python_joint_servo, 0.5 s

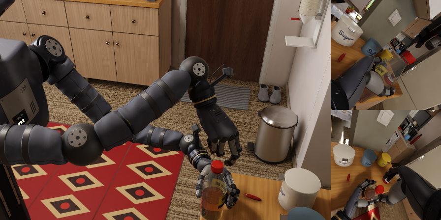R joints 88 -9 -60 45 27 -105 77, 690 0 1140, 1 0 -100, 77 -64 1, 48, tips 15 15 124, 24 78 125, 6 78 125, -10 40 66, -21 39 59. L joints 37 2 -16 62 88 -41 12, 689 -29 1002, 0 -100 -7, -100 0 0, 68, tips 16 -6 124, 21 -88 125, 4 -89 125, -12 -90 121, -27 -89 109. Torso joints 736. Camera 703 -639 1714, -20 79 -58, 97 25 0
right.servo_j([1.541, -0.158, -1.040, 0.787, 0.474, -1.837, 1.348])
right.gripper.move(0.048)
right.move_thumb(0.015, 0.015, 0.124)
right.move_index(0.024, 0.078, 0.125)
right.move_middle(0.006, 0.078, 0.125)
right.move_ring(-0.010, 0.040, 0.066)
right.move_little(-0.021, 0.039, 0.059)
left.servo_j([0.638, 0.039, -0.277, 1.086, 1.533, -0.721, 0.215])
left.gripper.move(0.068)
left.move_thumb(0.016, -0.006, 0.124)
left.move_index(0.021, -0.088, 0.125)
left.move_middle(0.004, -0.089, 0.125)
left.move_ring(-0.012, -0.090, 0.121)
left.move_little(-0.027, -0.089, 0.109)
torso.move(0.736)

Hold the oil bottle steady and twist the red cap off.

right.servo_j([1.541, -0.136, -1.111, 0.810, 0.542, -1.818, 1.389])
right.move_index(0.024, 0.079, 0.125)
right.move_middle(0.006, 0.079, 0.125)
right.move_ring(-0.010, 0.040, 0.067)
left.servo_j([0.636, 0.038, -0.276, 1.084, 1.535, -0.721, 0.212])
left.gripper.move(0.059)
left.move_thumb(0.014, -0.005, 0.124)
left.move_index(0.021, -0.078, 0.125)
left.move_middle(0.004, -0.079, 0.125)
left.move_ring(-0.012, -0.080, 0.121)
left.move_little(-0.027, -0.094, 0.108)
torso.move(0.737)
